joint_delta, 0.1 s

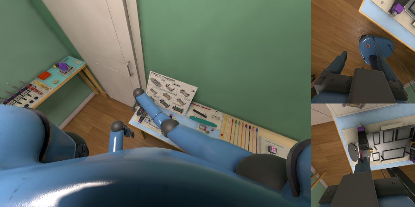R joints -43 35 53 0 -88 63, 484 161 933, 0 -1 -100, -34 -94 1, 4. L joints 11 -29 122 0 -93 -11, 255 251 903, 0 0 -100, 0 -100 0, 94. Torso joints 818. Base. Camera 96 8 1727, 49 5 -87, 11 -99 0

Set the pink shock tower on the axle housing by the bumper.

R497512455502538503496 L499500500500500501500 B500500500
